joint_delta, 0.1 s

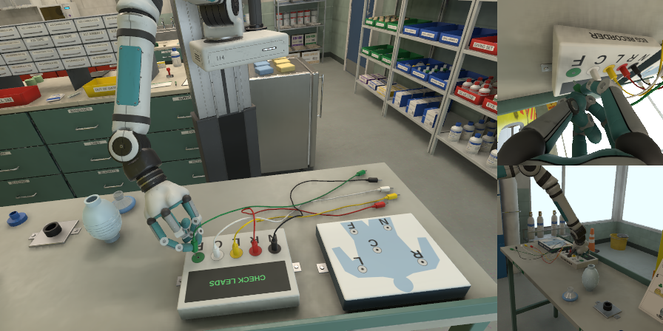R joints 40 68 80 73 37 -132, 657 -315 926, 58 26 -77, 67 40 63, 22, tips 0 32 90, 12 -2 144, -3 -10 125, 8 -13 107, -11 1 143. Torso joints 877. Base. Camera 1098 -315 1381, -79 27 -54, 38 92 -10

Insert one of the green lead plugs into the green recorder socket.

R499499503502499498506t500496510i485501491m492495488r505496486l516501490
